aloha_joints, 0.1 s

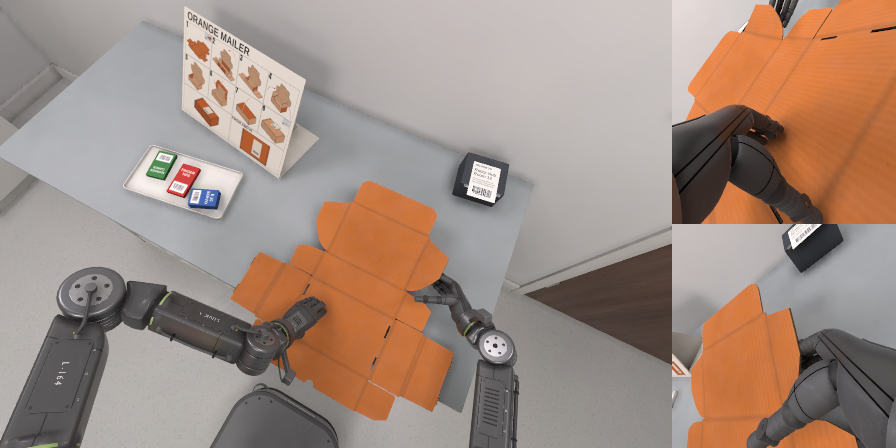R joints 54 29 -47 50 110 -50 31, 677 -143 81, -8 97 -24, 91 -4 -42, 81, tips 13 -11 103, 17 89 104, 3 90 106, -11 90 102, -24 88 86. L joints 75 39 -104 119 27 -63 78, 472 65 14, 6 1 -100, -94 35 -6, 81, tips 14 11 103, 18 -89 104, 3 -90 105, -11 -90 102, -24 -88 86. Torso joints 680. Base. Camera 419 -19 851, 35 16 -92, 47 -88 2
[1.318, 0.689, -1.817, 2.075, 0.473, -1.105, 1.357, 1.00, 0.014, 0.011, 0.103, 0.018, -0.089, 0.104, 0.003, -0.090, 0.105, -0.011, -0.090, 0.102, -0.024, -0.088, 0.086, 0.942, 0.513, -0.826, 0.881, 1.927, -0.872, 0.541, 1.00, 0.013, -0.011, 0.103, 0.017, 0.089, 0.104, 0.003, 0.090, 0.106, -0.011, 0.090, 0.102, -0.024, 0.088, 0.086, 0.680, 0.000, 0.000, 0.000]

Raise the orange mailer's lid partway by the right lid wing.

[1.363, 0.655, -1.809, 1.984, 0.725, -1.068, 1.240, 1.00, 0.013, 0.010, 0.103, 0.018, -0.089, 0.104, 0.004, -0.090, 0.105, -0.011, -0.090, 0.102, -0.024, -0.088, 0.086, 0.946, 0.548, -0.838, 0.943, 1.922, -0.880, 0.577, 1.00, 0.013, -0.010, 0.103, 0.017, 0.089, 0.104, 0.003, 0.090, 0.106, -0.011, 0.090, 0.102, -0.024, 0.088, 0.086, 0.679, 0.000, 0.000, 0.000]
